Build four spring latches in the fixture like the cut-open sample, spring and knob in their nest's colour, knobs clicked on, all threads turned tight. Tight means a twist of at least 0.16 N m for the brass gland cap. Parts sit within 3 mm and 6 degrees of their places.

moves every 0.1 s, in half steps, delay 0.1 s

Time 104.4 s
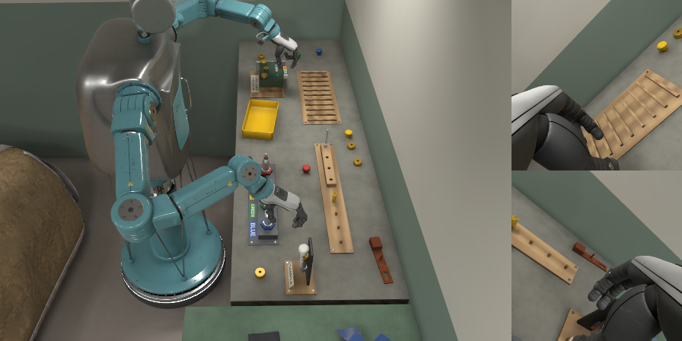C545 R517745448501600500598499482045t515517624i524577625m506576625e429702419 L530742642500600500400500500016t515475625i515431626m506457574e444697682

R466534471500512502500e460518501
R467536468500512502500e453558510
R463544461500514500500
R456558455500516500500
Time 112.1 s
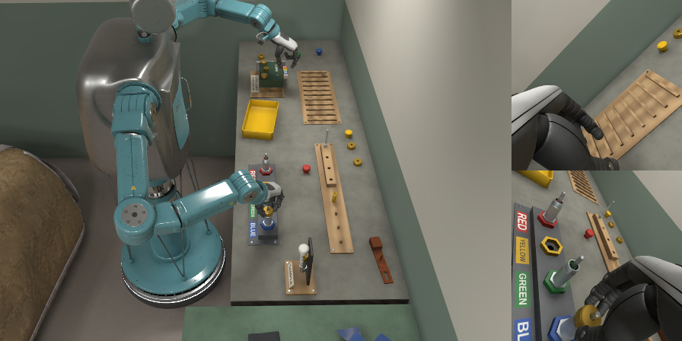C545 R508759472502600500572499570022t516527624i524565625m506564625e428707420 L530742642500600501400500500016t515475625i515431626m506457574e444697682

R498502500500574502500e481532510
R500504500500592500500
R500502500500604498500
R500502500500608498500
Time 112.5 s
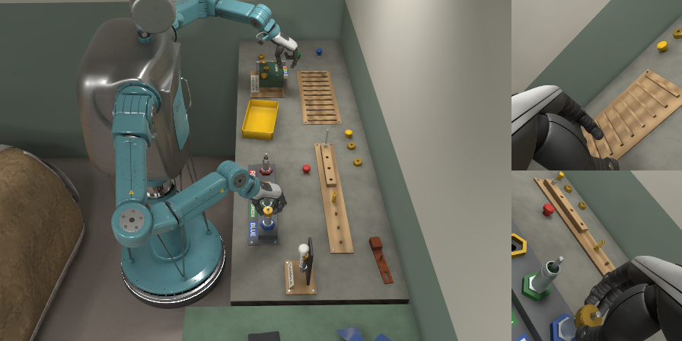C545 R508759472501600499598499522022t515528624i524565625m506564624e425713422 L530741642500600501400500500016t515475625i515431626m506457574e444697682

R502502500500610500500
R502502500500608500500
R502500502498592500500
R500500502498572500500
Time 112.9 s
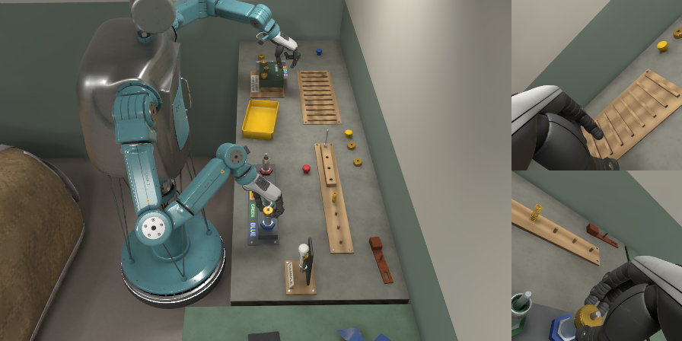C545 R508759472501600500586499450022t515528624i524565625m506564624e432733436 L530742642500600501400500500016t515475625i515431626m506457574e444697682

R500500500498542500500
R500502500
R500502500500504500500
hold
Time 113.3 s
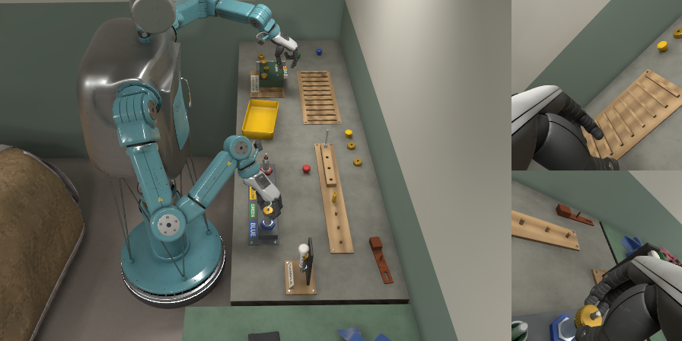C545 R508759472500600499571499430022t515528624i524565625m506564624e439740445 L530741642500600501400500500016t515475625i515431626m506457574e444697682

hold
R500502500500498500500t501508498i499496499m500496499
R500502500500494500500t500501500i500499500m500499500
R500502500500490500500t500499500i500501500m500501500
R500502500498482500500t500499500i500502500m500502500
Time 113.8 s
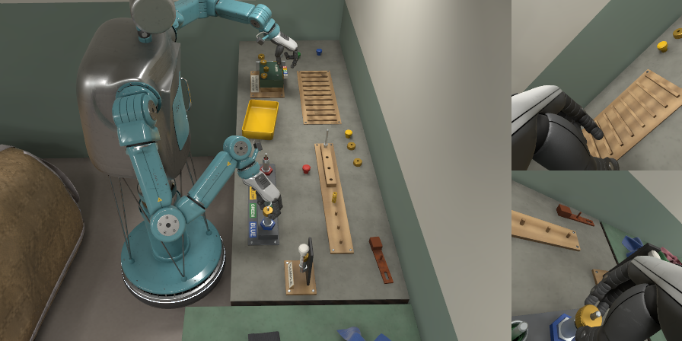C545 R508759472500600499572499430023t515527624i524565625m506565625e439740445 L530742642500600501400500500016t515475625i515431626m506457574e444697682

R502502500500464500500t500498500i500502500m500502500
R502500500500444500500t500498500i500503500m500503500
R500500498502418500500t500498500i500502500
R500500498502398502500t500498500m500501500
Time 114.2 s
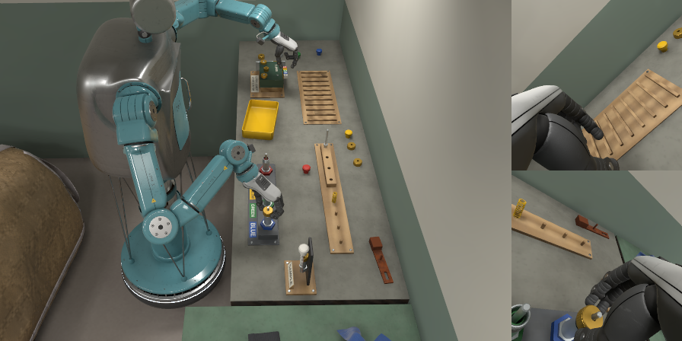C545 R508760472500600499587499450028t515525625i524568625m506567625e434736439 L530742642500600501400500500016t515475625i515431626m506457574e444697682

R500500500502388502500
R500500502502386500500t500499500i500501500m500501500
R502500502502392500500e504394452
R504498498502400500500e526410468
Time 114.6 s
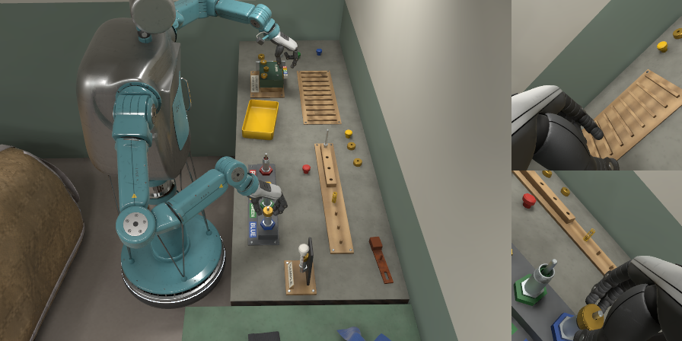C545 R507760472499600499597501524031t515523625i524569625m506569625e426716424 L530741642500600501400500500016t515475625i515431626m506457574e444697682

R504498496502406500500
R504498496502408500500m501501501
R502498500502404500500
R500498502502396500500
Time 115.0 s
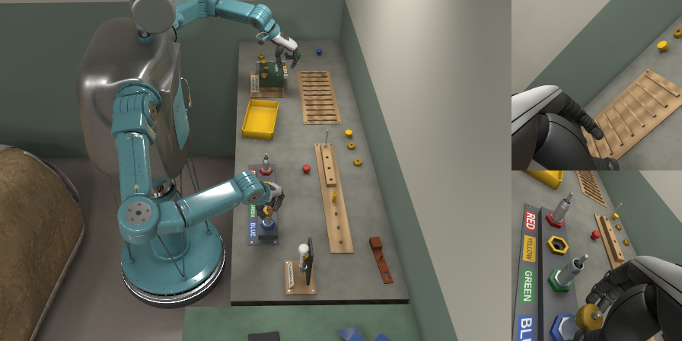C545 R508760472500600499560501580032t515523624i524570625m506570625e432707421 L530742642500600501400500500016t515475625i515431626m506457574e444697682

R500500502500388500500
R500500502500384500500
R500500502500384500500
R500500502498386500500e592492549
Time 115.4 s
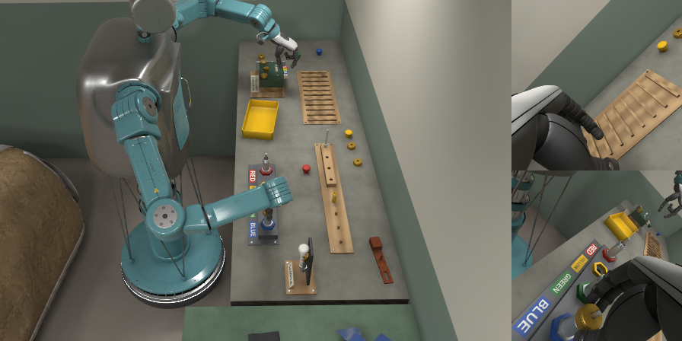C545 R508760472500600501477499597032t515523624i524570625m507571626e452718432 L530742642500600501400500500016t515475625i515431626m506457574e444697682

R500500500498386500500e587462537
R500498498498386500500e579444530
R500500498498386500500e568440529
R500500500498386500500e560438527
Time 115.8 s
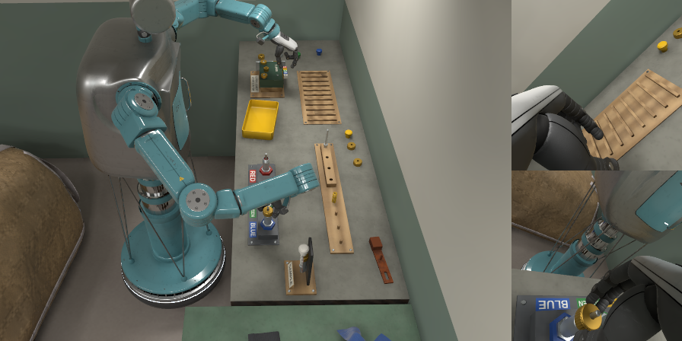C545 R508760472500600501419500558032t515523624i524570625m507571626e465711438 L530742642500600501400500500016t515475625i515431626m506457574e444697682

R500500500498388500500e550436524
R500500500500388500500e542434521
R500500500500392500500e531432518
R498500498500410500500e523438514
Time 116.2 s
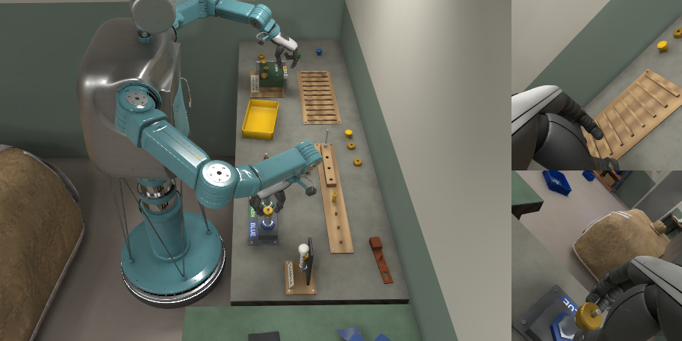C545 R508760473501600500402501481032t515523624i524570625m507571626e476698443 L530742642500600501400500500016t515475625i515431626m506457574e444697682

R498500498500436502500e515450511
R498502498500466502500
hold
hold
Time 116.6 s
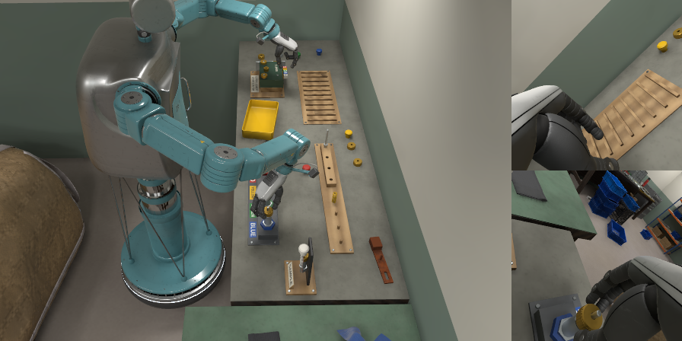C545 R508760472500600500422500437032t515523624i524570625m507571626e479688445 L530742642500600501400500500016t515475625i515431626m506457574e444697682

hold
R498500500500504500500t500505500i500497500m500495500e502492502
Rt500506500i500496500m500494500e502488500
R498500500500506500500i500496500m500494500
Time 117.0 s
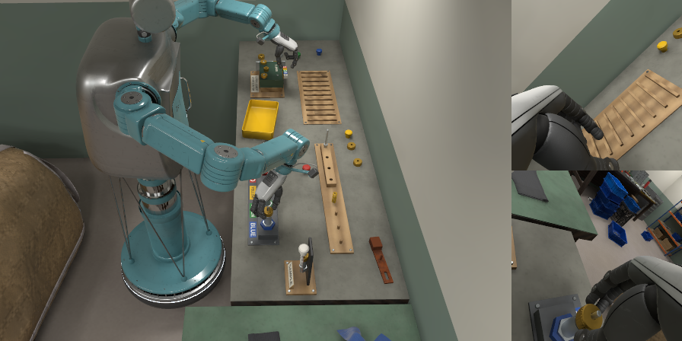C545 R508760472500600500422500438029t515525625i524569625m507568626e479687445 L530742642500600501400500500016t515475625i515431626m506457574e444697682

R498500500500510500500t500500499i500496500m500494500e502490502
R500500498500528500500t500503499i500499500m499498499
R500502500500554500500t501510498i499497499m499496498
R500502500500582500500t502517496i499496499m499494497
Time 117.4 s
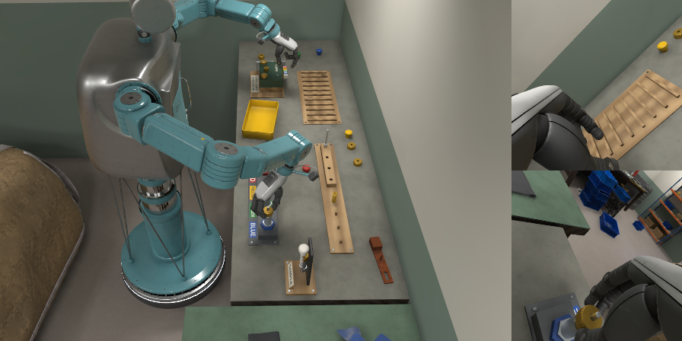C545 R507760472500600500414500450025t515525624i524566625m506565626e479686445 L530741642500600501400500500016t515475625i515431626m506457574e444697682

R500502500500602500500t502518495i499494498m500493497e482510479
R500502500500612500500i499493498m500492497
R500502500500616500500t502516496
R500502498500616500500
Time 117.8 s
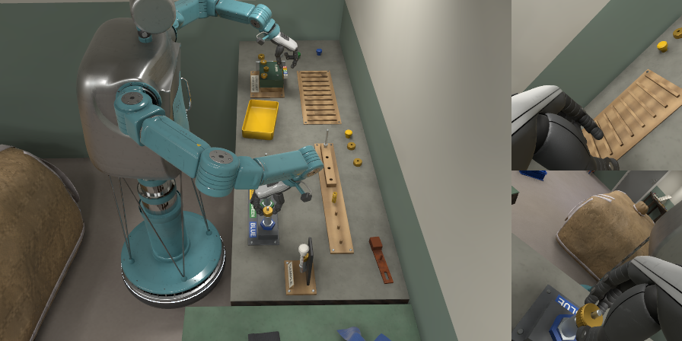C545 R508760472500600500402500520022t515528624i524566625m506565625e476688441 L530742642500600501400500500016t515475625i515431626m506457574e444697682

R498502498500614500500
R498502500500614500500
R498502500500614500500e417492442
R498502498500614498500
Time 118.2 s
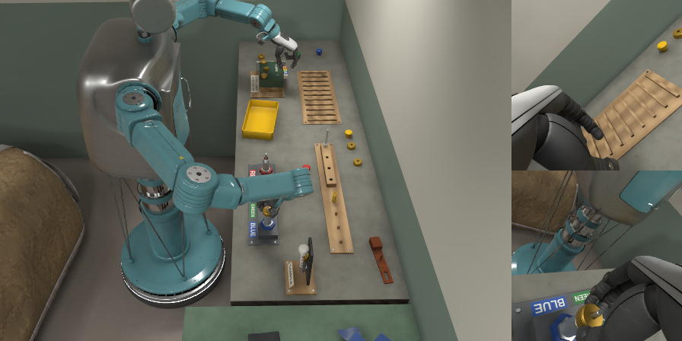C545 R508760472500600499449500586022t515528624i524566625m506565625e464690431 L530742642500600500400500500016t515475625i515431626m506457574e444697682

R498502498500614498500
R498502500502612498500
R498504498500606500500
R498502500500592500500
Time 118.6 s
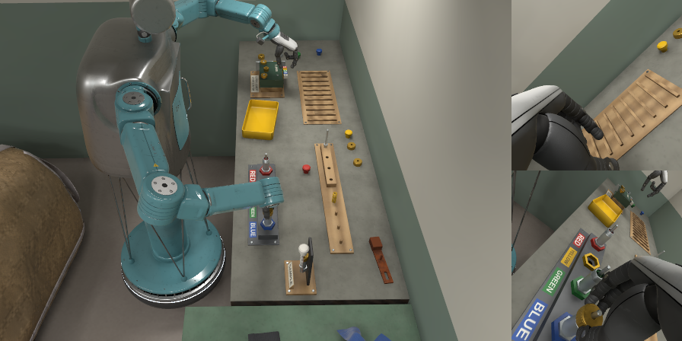C545 R508760472499600499535501594022t515528624i524566625m506565625e442688420 L530742642500600501400500500016t515475625i515431626m506457574e444697682

R498502500500578498500
R498502500500570498500
R498502500500568500500
R498502502500566500500
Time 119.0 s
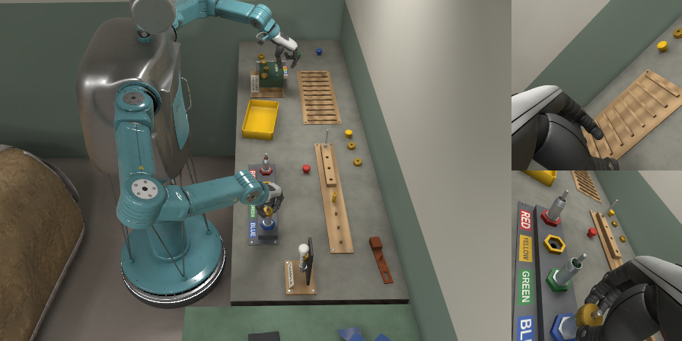C545 R508760472500600499574501567022t515528624i524566625m506565625e436687418 L530742642500600501400500500016t515475625i515431626m506457574e444697682

R498502502500568500500
R498502500500570500500
R500504500500578500500e524502504
R500502500500588498500
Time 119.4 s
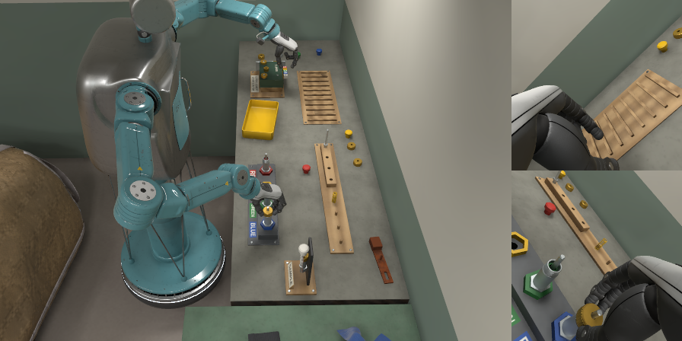C545 R507760472499600500597501525022t515528624i524566625m506565625e434688417 L530742642500600501400500500016t515475625i515431626m506457574e444697682

R500502500500598498500
R500502500500606500500e589516531
R500502500500614500500
R500502500498616500500
